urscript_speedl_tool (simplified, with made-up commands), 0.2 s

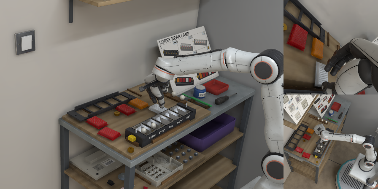R 143 877 1702, 30 93 22, -41 -9 91, 27, tips 21 42 177, 33 91 178, 9 90 178, -14 57 93, -31 55 84. Camera 969, 3 45 89, 100 -7 0

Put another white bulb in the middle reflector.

speedl(in_tool([-0.120, 0.195, 0.071, 0.06, 0.03, 0.18]), a=5)
rq_move(203)
set_thumb([0.000, 0.000, 0.000])
set_index([0.000, 0.000, 0.000])
set_middle([0.000, 0.000, 0.000])
set_ring([0.000, 0.000, 0.000])
set_little([0.000, 0.000, 0.000])
